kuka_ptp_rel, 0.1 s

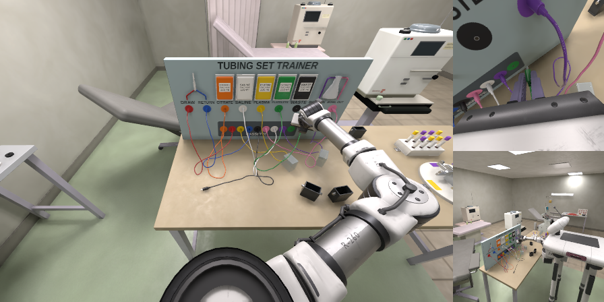R joints 68 93 -95 77 -114 53 43, 899 -368 138, 60 -28 -75, -42 -91 1, 11. Torso joints 682. Base. Head 0 45. Camera 251 0 626, 71 0 -71, 0 -100 0

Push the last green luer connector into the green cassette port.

PTP_REL {A1 -0.41, A2 -1.77, A3 0.50, A4 -2.32, A5 3.91, A6 -2.16, A7 -9.11}
GRIP(0.0)
